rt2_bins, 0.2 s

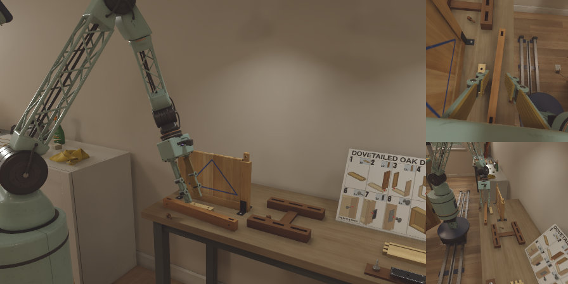R 526 -328 95, -4 -41 -91, -100 9 0, 49. Base. Camera -594 -1089 673, 83 49 -26, 51 -86 0

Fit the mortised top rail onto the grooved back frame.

0 127 120 110 128 128 128 183 128 128 128
